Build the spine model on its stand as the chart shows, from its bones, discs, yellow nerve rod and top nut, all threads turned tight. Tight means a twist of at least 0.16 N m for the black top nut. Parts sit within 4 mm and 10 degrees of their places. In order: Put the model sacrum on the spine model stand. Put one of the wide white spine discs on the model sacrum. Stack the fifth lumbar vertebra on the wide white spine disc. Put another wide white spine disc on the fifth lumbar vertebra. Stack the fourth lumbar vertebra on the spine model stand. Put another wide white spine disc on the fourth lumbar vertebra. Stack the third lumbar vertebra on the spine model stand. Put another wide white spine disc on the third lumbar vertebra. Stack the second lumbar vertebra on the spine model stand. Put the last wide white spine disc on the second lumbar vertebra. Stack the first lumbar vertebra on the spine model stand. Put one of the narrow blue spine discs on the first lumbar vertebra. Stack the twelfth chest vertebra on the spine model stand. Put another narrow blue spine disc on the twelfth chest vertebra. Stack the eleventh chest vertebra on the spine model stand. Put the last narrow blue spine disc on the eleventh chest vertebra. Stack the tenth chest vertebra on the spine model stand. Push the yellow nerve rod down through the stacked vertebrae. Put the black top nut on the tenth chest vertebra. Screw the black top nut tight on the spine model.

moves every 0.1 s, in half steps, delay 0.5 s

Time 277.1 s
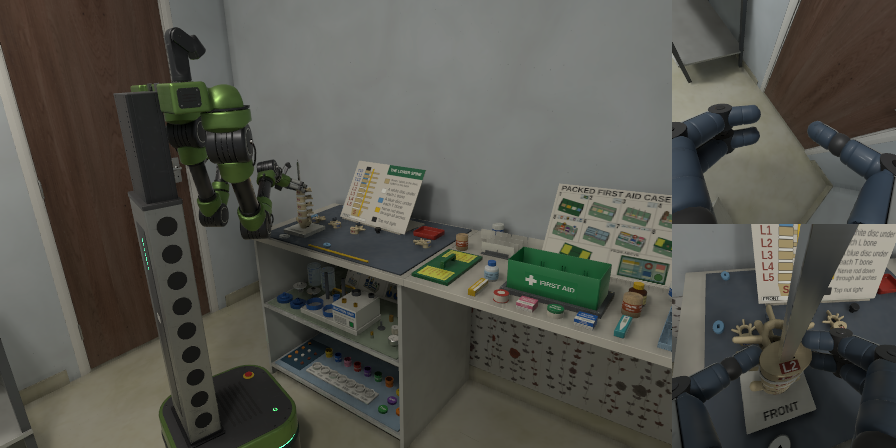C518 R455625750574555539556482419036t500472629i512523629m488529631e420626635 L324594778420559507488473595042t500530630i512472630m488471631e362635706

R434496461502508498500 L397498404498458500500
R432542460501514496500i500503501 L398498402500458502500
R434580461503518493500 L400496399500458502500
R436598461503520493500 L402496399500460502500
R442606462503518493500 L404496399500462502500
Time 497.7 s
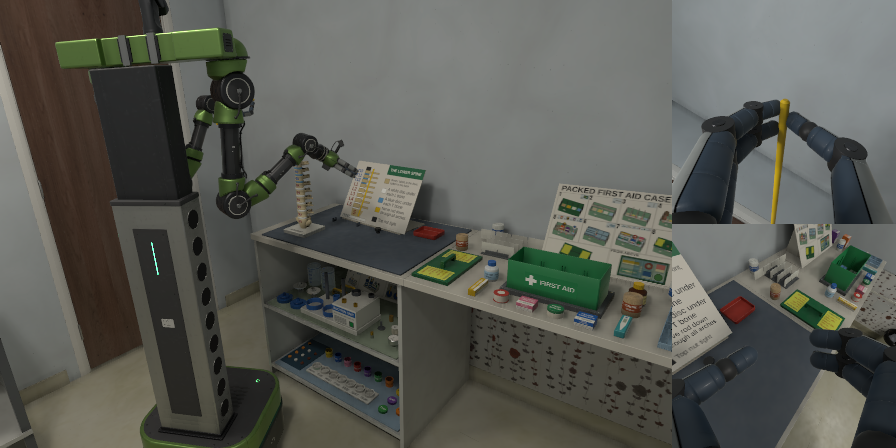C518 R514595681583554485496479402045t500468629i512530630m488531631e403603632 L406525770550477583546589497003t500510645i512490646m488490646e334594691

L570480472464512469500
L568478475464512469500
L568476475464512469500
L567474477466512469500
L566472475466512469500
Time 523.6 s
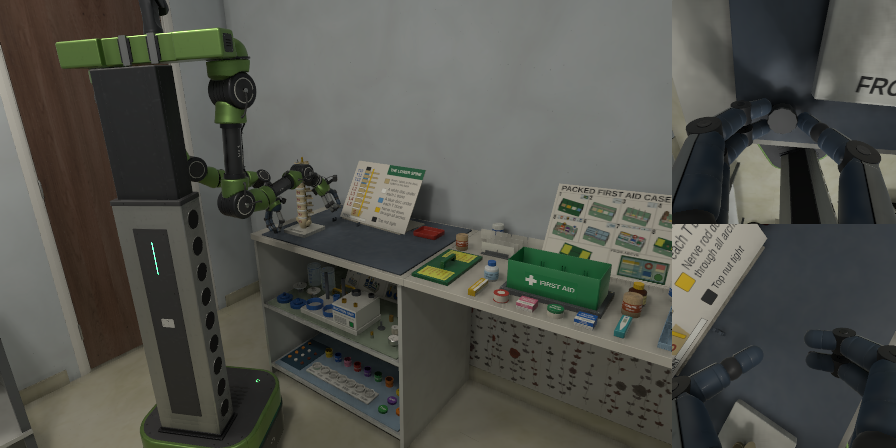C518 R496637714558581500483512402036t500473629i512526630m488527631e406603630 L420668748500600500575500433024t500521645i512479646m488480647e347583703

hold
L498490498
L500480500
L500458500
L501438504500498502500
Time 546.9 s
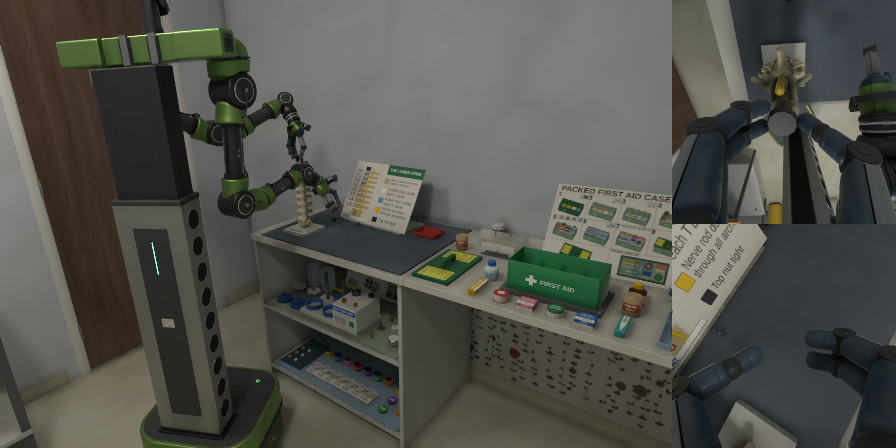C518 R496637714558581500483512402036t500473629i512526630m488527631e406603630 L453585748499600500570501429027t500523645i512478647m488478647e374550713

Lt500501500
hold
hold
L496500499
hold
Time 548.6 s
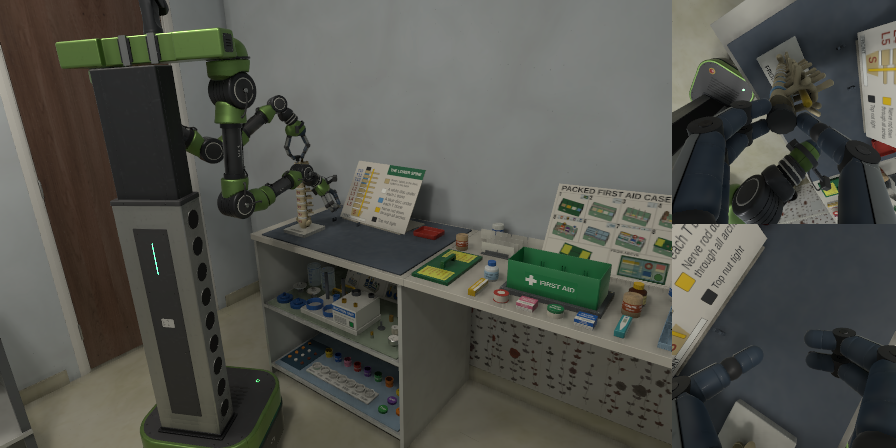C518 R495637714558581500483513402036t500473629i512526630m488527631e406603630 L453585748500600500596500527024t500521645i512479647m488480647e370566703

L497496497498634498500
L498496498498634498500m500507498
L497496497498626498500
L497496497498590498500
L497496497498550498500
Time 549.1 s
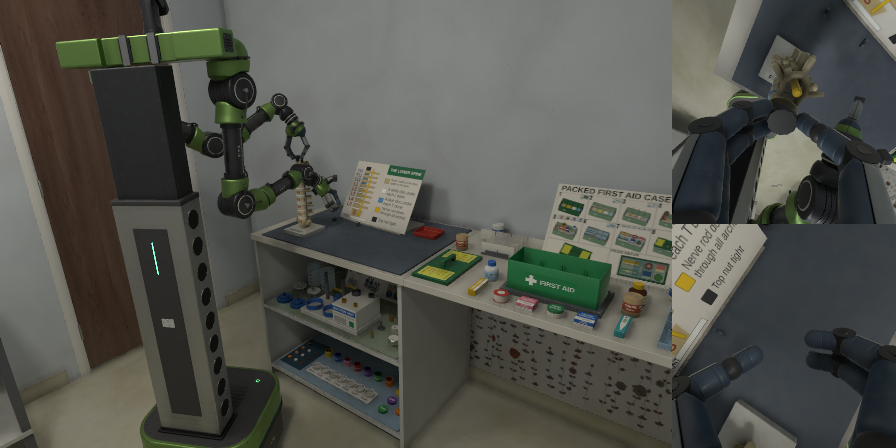C518 R496637714558581500483512402036t500473629i512526630m488527631e406603630 L453585748499600501592501462022t500520645i512481646m488481646e370561708

hold
hold
hold
hold
Lt500496499i500504499m500504499
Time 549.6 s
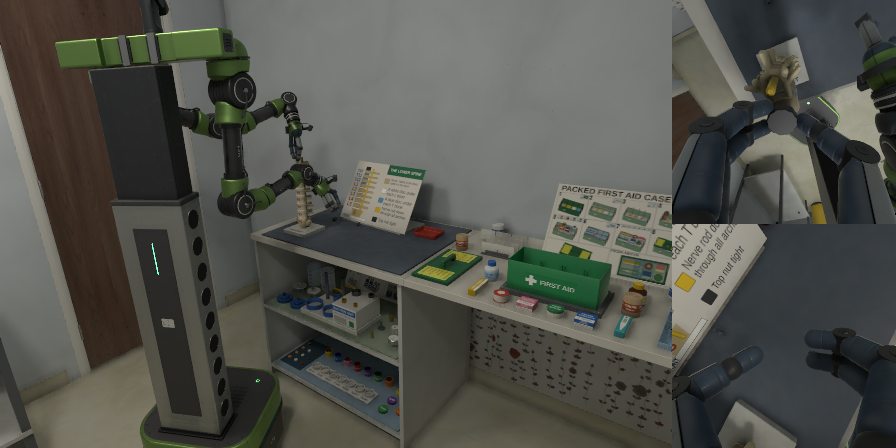C518 R495637714558581500483513402036t500473629i512526630m488527631e406603630 L453585748500600500534500406022t500520645i512481647m488481647e377544714

L497498497500492500500t500501500i500501500m500501500
L498498498500454500500t500502500i500499500m500499500
L500498498500414500500t500503500i500497500m500497500
L498498498500382500500t500503500i500496500m500497500
L497498497500370500500
L497498497500366498500t500501500m500498500
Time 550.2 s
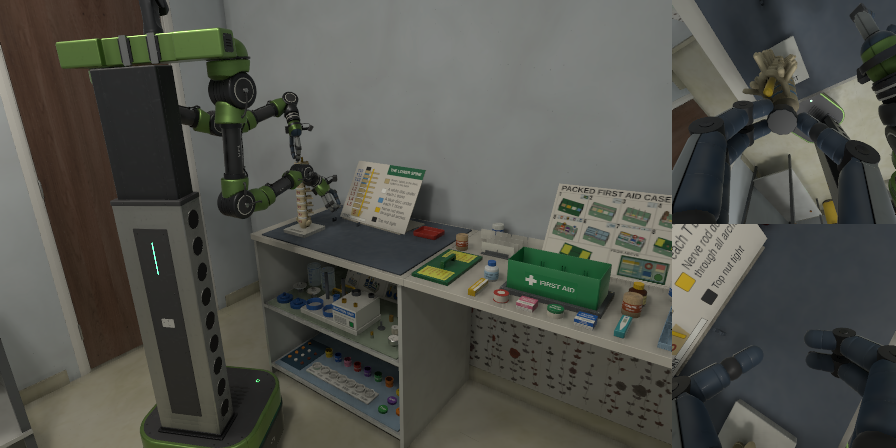C518 R495637714558581500483512402036t500473629i512526630m488527631e406603630 L453585748500600500529500404022t500520645i512481647m488481647e377541715

L498498498500366498500
L498498498500366498500i500499500
L500498498502372498500t500501500
L500498498502408498500
hold
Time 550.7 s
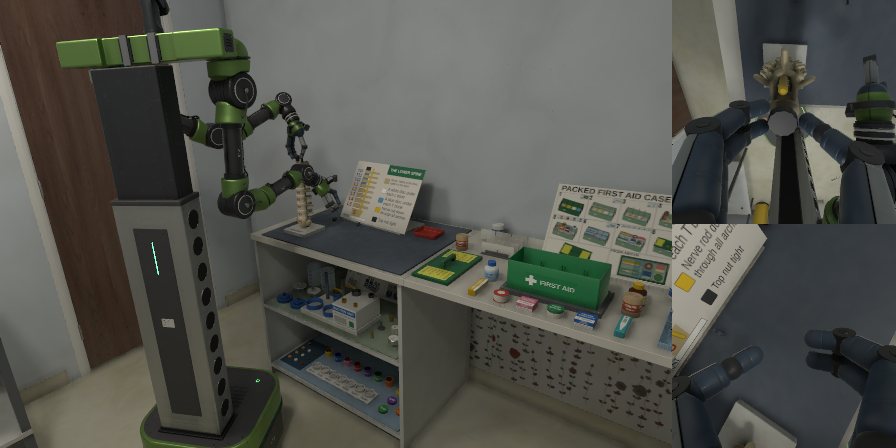C518 R496637714558581500483512402036t500473629i512526630m488527631e406603630 L453585748499600500577501436029t500524645i512477647m488478647e372555711

hold
hold
hold
hold
Lt500496500i500506499m500506499
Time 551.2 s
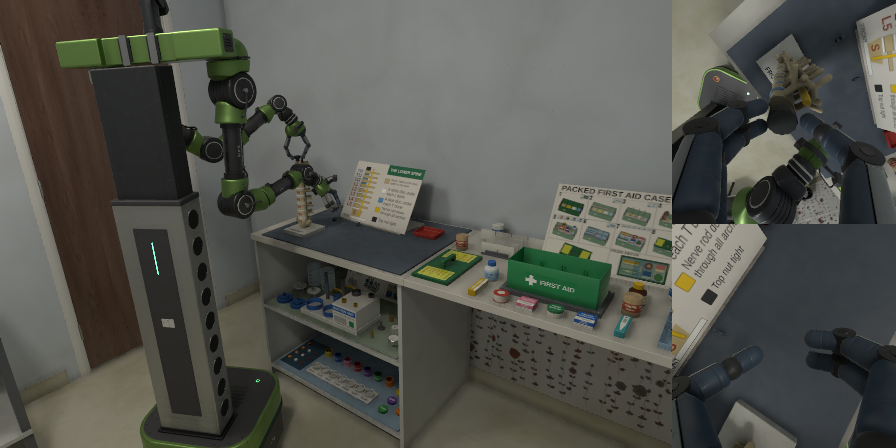C518 R496637714558581500483512402036t500473629i512526630m488527631e406603630 L453585748499600500599501516031t500525645i512476647m488476647e369566703

L497498497500502500500
L498498498500504500500t500496500i500506500m500505500
L498498498t500501500i500501500m500501500
L498498498500504500500t500498499i500502499m500503499
L498498498500510500500t500494498i500505498m500506498
L498498498500546500500t500491497i500507497m500507497
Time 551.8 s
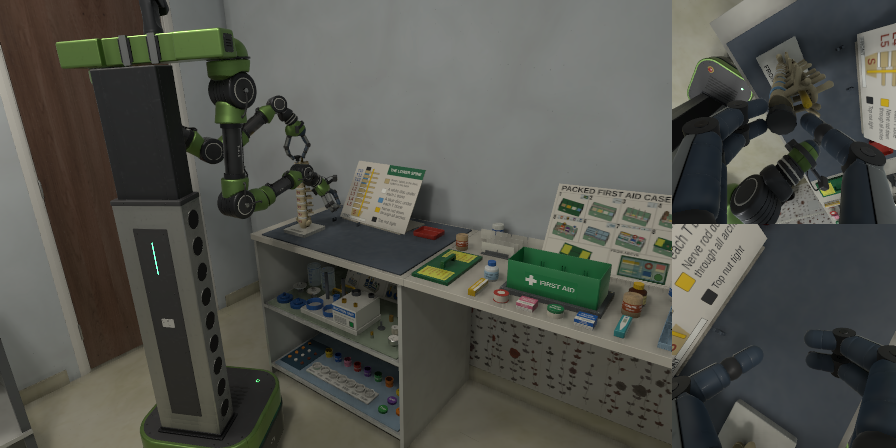C518 R496637714558581500483512402036t500473629i512526630m488527631e406603630 L453585749500600500596500529032t500525645i512476647m488476647e369566703

L498498498500584500500i500507498
L497498497500614500500t500494498m500506498
L497496497500628498500t500493498m500506498
L497496497500634498500i500507498m500507498
L497496497498634498500
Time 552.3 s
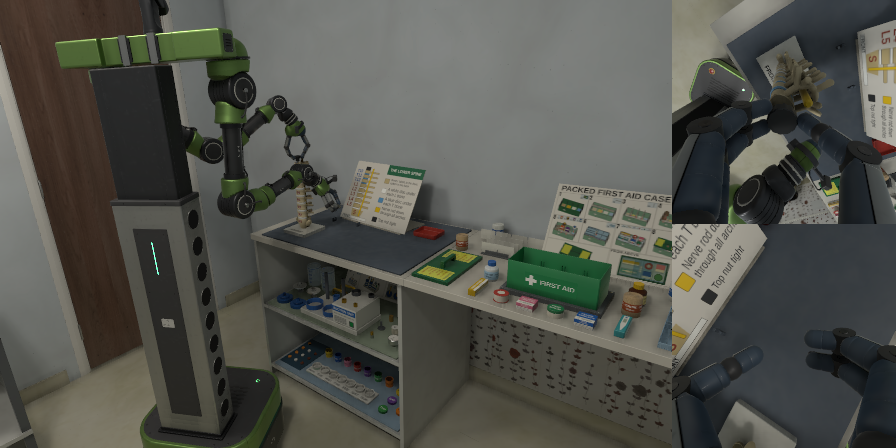C518 R495637714558581500483513402036t500473629i512526630m488527631e406603630 L453585748500600500597500526024t500521645i512480646m488480647e369566703

L497496497498634498500
L497496497498628498500
L497496497498592498500
hold
L497496497
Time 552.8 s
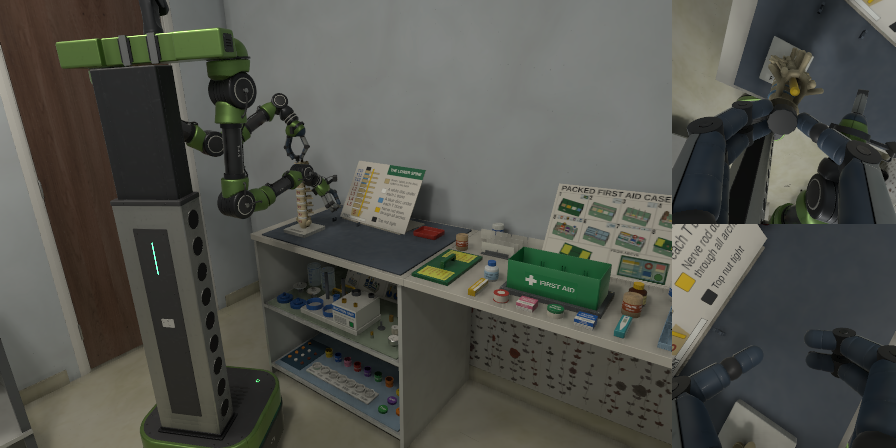C518 R496637714558581500483512402036t500473629i512526630m488527631e406603630 L453585748499600501588501453022t500520644i512481646m488481646e371559709

hold
L497496497500502500500
hold
hold
Lt500496499i500503499m500503499
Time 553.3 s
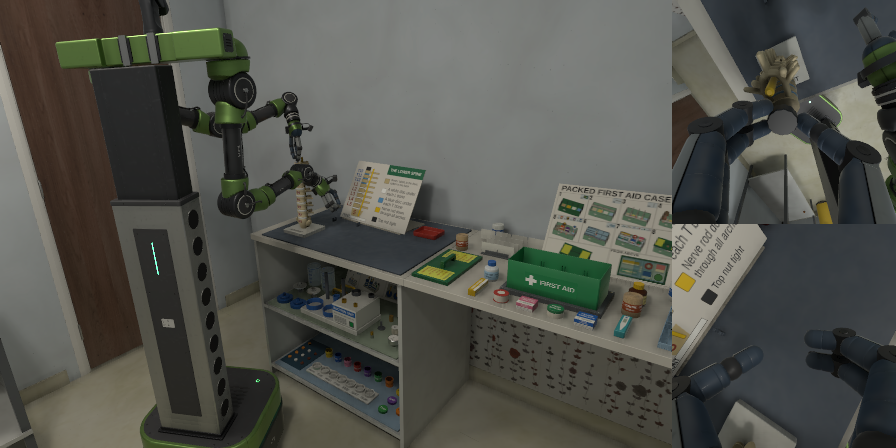C518 R496637714558581500483513402036t500473629i512526630m488527631e406603630 L453585748500600500532500405022t500520644i512481646m488481646e377542715

L498496498500492500500t500501500i500501500m500501500
L498498498500456500500t500502500i500499500m500499500
L498498498500414500500t500503500i500497500m500497500
L498498498500384500500
L498498498500370500500i500498500
L497498497500366498500i500498500m500499500
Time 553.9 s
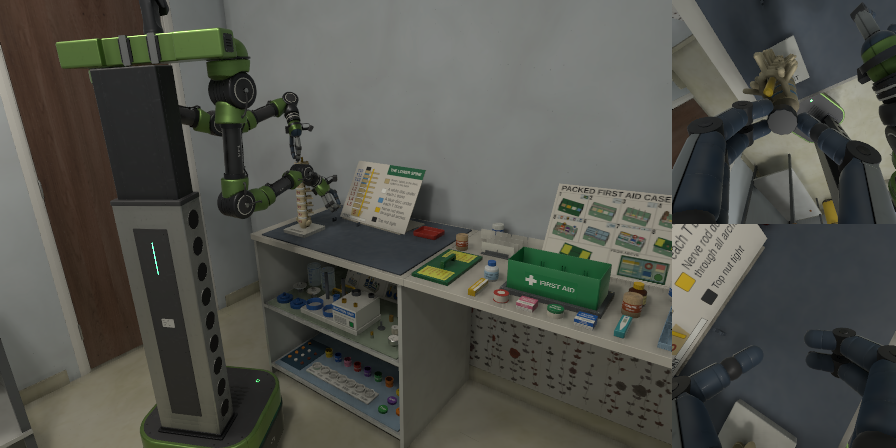C518 R496637714558581500483512402036t500473629i512526630m488527631e406603630 L453585748500600500529500404022t500520645i512481646m488481646e377541715

L497498497502366498500m500499500
L498498498502366498500t500501500m500498500
L500498498502372498500t500501501i500499500
L500498498502408498500t500501501
L500498498502450498500
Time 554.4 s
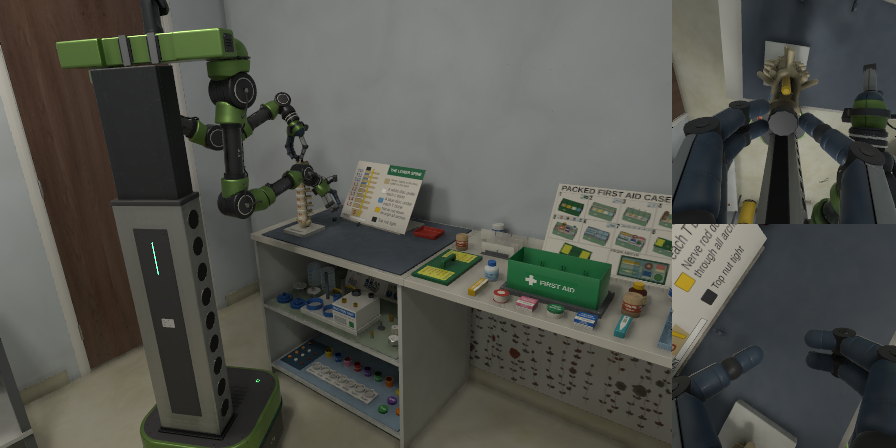C518 R496637714558581500483512402036t500473629i512526630m488527631e406603630 L453585749499600500583501444028t500523645i512478646m488478646e372554711

hold
hold
hold
hold
Lt500495500i500504500m500504500
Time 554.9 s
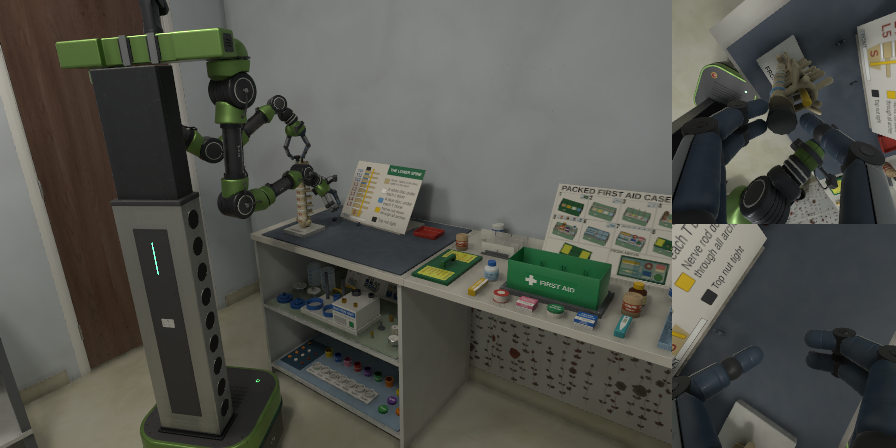C518 R496637714558581500483513402036t500473629i512526630m488527631e406603630 L453585749500600500597500525031t500525645i512476646m488476646e369565703

L496498499500502500500
L496498499500504500500t500495500i500504500m500504500
Lt500499500i500500501m500501500
L498498498500504500500t500496498i500502499m500502499
L498500498500510500500t500493497i500505498m500505498
L498500498500546500500t500491496i500507497m500507498
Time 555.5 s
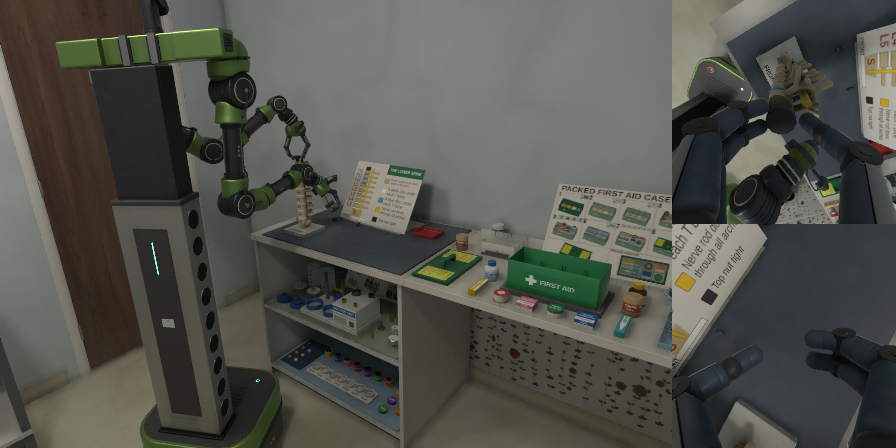C518 R496637714558581500483512402036t500473629i512526630m488527631e406603630 L453585749500600500596500529030t500524646i512477646m488476646e369566702

L497498497500586500500t500492497i500507498
L495498497500614500500
L495496497500628498500
L495496497500632498500
L495496497498634498500t500491498
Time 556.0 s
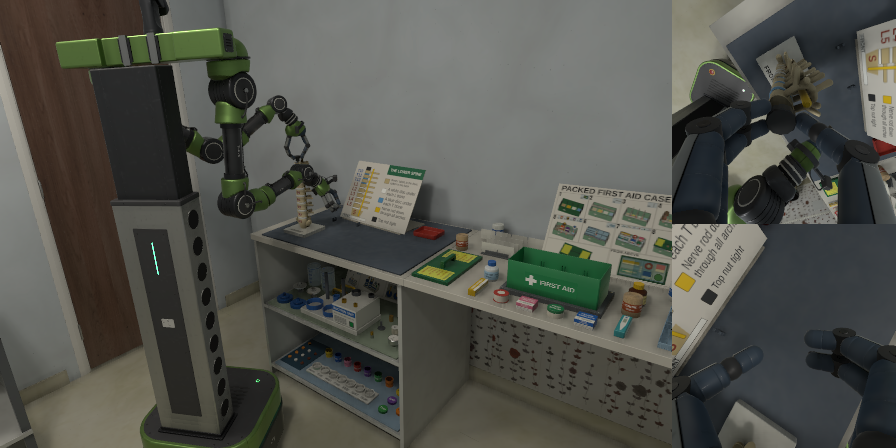C518 R496637714558581500483512402036t500473629i512526630m488527631e406603630 L453585749500600500597500524022t500519645i512479646m488479646e369566703

L495496497498634498500
L495496497498628498500
L495496497498592498500
hold
L495496497498520500500
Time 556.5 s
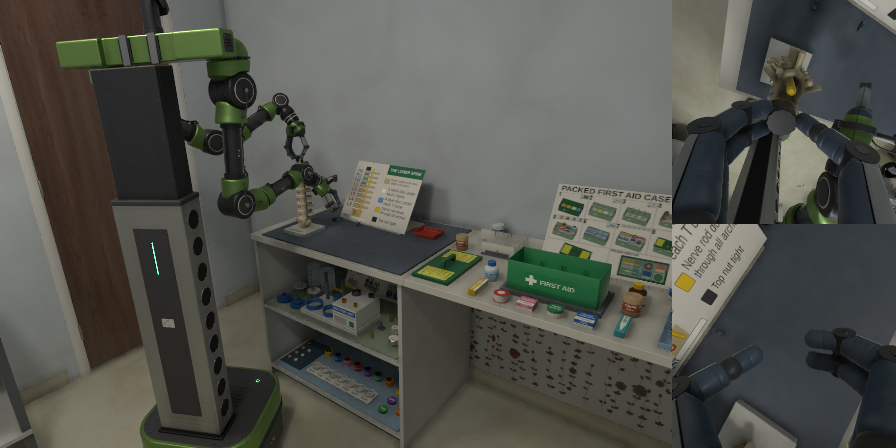C518 R496637714558581500483513402036t500473629i512526630m488527631e406603630 L453585748499600501583501445022t500519645i512481646m488480646e371559709

hold
hold
hold
L496498499t500496498i500502499m500503499
L496498499502490500500t500501500i500501500m500501500
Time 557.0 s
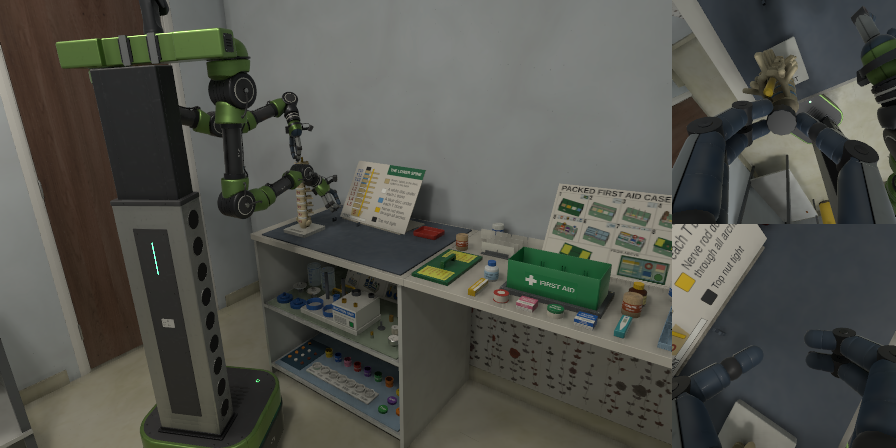C518 R496637714558581500483512402036t500473629i512526630m488527631e406603630 L453585748500600500530500405022t500519645i512481646m488480646e377542715

L498498500502454500500t500502500i500499500m500499500
L498498500500414500500t500502500i500497500m500497500
L498500498500384500500t500502500i500496500m500496500
L498498498500370498500i500498500m500497500
L497498497500366498500m500499500
L497498497500366498500m500501500
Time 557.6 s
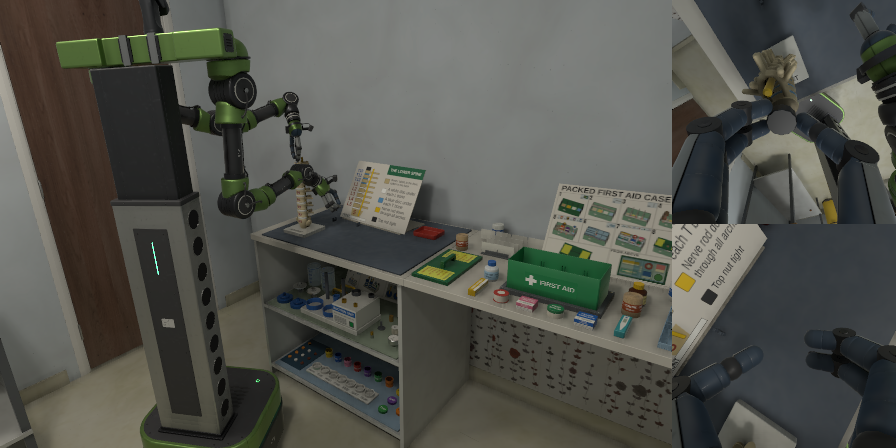C518 R496637714558581500483513402036t500473629i512526630m488527631e406603630 L453585748500600500530500405023t500520645i512480646m488480646e377541715

L497498497500366498500t500501500m500501500
L500498498502372498500i500499500
L500496498502408498500t500501500
Lt500501500m500499500
hold
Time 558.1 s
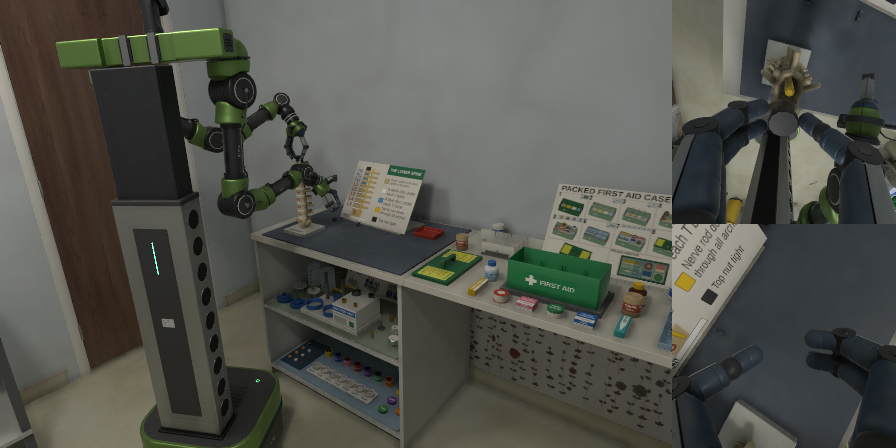C518 R496637714558581500483512402036t500473629i512526630m488527631e406603630 L453585749499600500583501444029t500523645i512477646m488476646e371558710

L498500498
hold
hold
Lt500495500i500504500m500504500
L498498498500502500500
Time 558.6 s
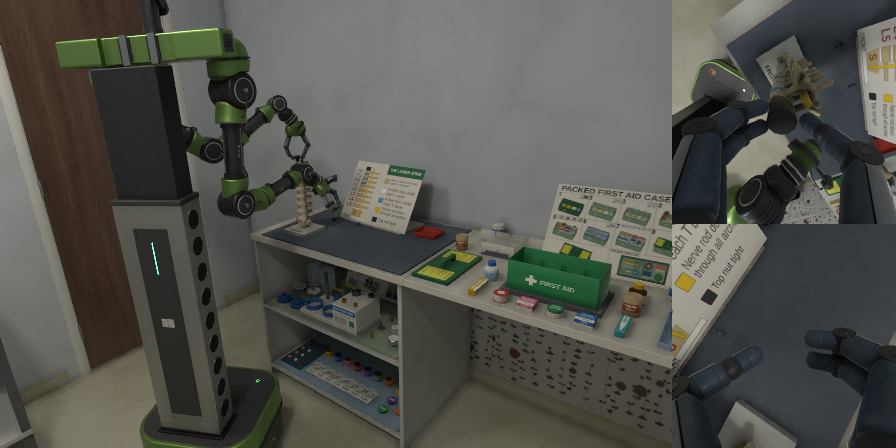C518 R496637714558581500483513402036t500473629i512526630m488527631e406603630 L453585749500600500596500527030t500524645i512477646m488477646e369566703

Lt500495500m500504500
L496498499500504500500t500499500i500499500m500500501
Lt500497498i500502499m500502499
L498498498500510500500t500493497i500505498m500505498
L497498497500546500500t500491496i500507498m500507497
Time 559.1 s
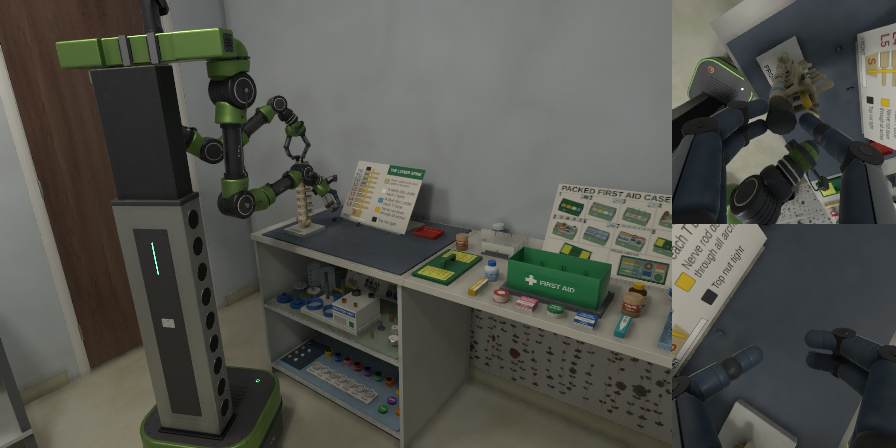C518 R496637714558581500483513402036t500473629i512526630m488527631e406603630 L453585749500600500596500529028t500523645i512478646m488478646e369566703

L497498497500586500500t500492498
L495498497500616500500
L495496497500628498500
L495496497500632498500
L495498497498634498500t500492497
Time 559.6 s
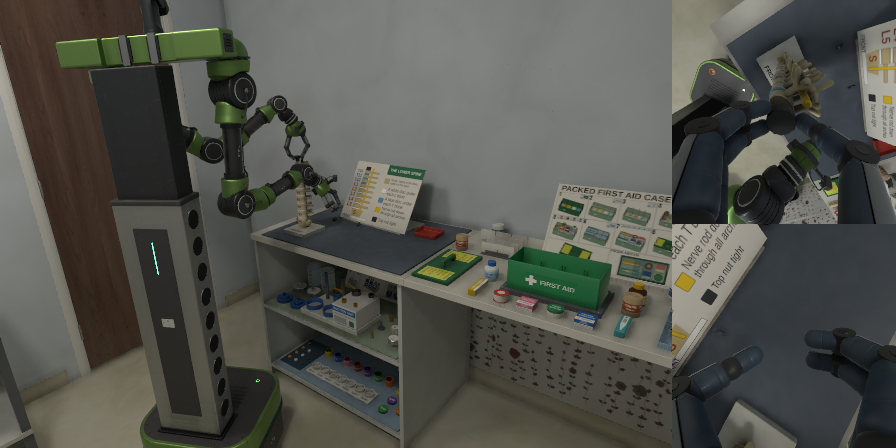C518 R496637714558581500483512402036t500473629i512526630m488527631e406603630 L453585749500600500597500524023t500519644i512480646m488479646e369566703

L495496497498634498500
L495496497498626498500
L495496497498592498500
hold
hold
